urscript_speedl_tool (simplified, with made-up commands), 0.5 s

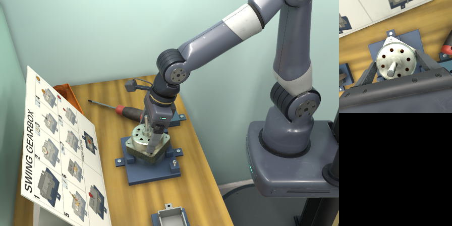R -70 700 759, -33 94 -7, -22 0 98, 97. Base. Camera 791, -1 63 77, 100 1 0

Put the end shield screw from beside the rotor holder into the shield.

speedl(in_tool([-0.017, 0.001, -0.040, 0.01, -0.01, -0.02]), a=5)
rq_move(20)
set_base([0.000, 0.000, 0.000])
